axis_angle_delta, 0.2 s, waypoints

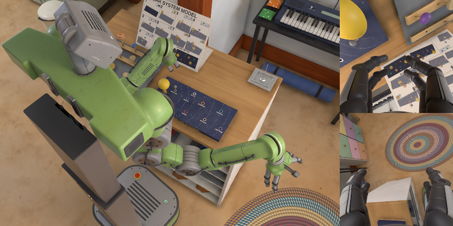R 379 -574 1076, 26 -33 -91, -96 6 -29, 126, tips 18 -74 147, 18 74 147, -18 74 147, -18 -74 147. L 548 173 1002, 37 23 -90, 24 91 34, 37, tips 18 26 146, 18 -26 147, -18 -27 147, -18 26 147. Base. Camera -215 -575 2260, 36 37 -85, 67 -74 -3

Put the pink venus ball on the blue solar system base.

right position: 0.0 0.0 0.0; rotation: -0.92 0.37 -0.15 0.1
left position: -0.5 5.0 1.0; rotation: -0.32 -0.30 0.90 8.9; gripper: 3.7; thumb: 0.0 0.1 0.1; index: 0.0 0.0 0.0; middle: 0.0 0.0 0.0; ring: 0.0 0.0 0.0
base: 0.0 0.0 0.0
